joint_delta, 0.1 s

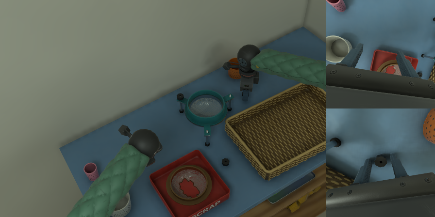R joints 65 33 -80 52 -105 74 -33, 979 -387 17, 0 0 -100, 79 -62 0, 45. L joints 62 41 -76 105 48 -76 -112, 826 139 168, 41 -6 -91, 5 -99 9, 80. Torso joints 841. Camera 108 327 1288, 59 -23 -77, -47 -88 -9

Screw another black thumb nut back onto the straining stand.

R499500500498500498499500
